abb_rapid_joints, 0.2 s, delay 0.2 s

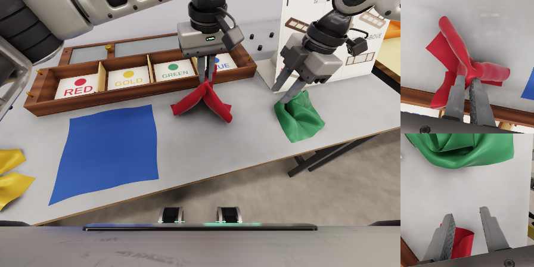R joints 104 56 -104 108 105 -79 -55, 416 -212 113, -4 17 -99, -97 -26 0, 34. L joints 90 10 -80 84 88 -99 89, 446 -14 140, 1 0 -100, -26 97 0, 8. Torso joints 327. Base. Head 0 58. Camera 109 0 405, 53 0 -85, 0 -100 0
T_ROB_R: MoveAbsJ [103.9,55.8,-104.0,108.1,104.7,-79.4,-55.0], vmax, fine, tool0;
T_ROB_R: g_MoveTo 34.1;
T_ROB_L: MoveAbsJ [89.5,9.9,-80.3,83.9,88.2,-99.3,88.9], vmax, fine, tool0;
T_ROB_L: g_MoveTo 8.5;
Set_torso [327.0];
Set_base [0.0,0.0,0.0];
Set_head [-0.1,58.0];

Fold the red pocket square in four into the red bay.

T_ROB_L: MoveAbsJ [91.6,16.8,-78.5,88.2,89.4,-102.6,76.3], vmax, fine, tool0;
T_ROB_L: g_MoveTo 4.2;
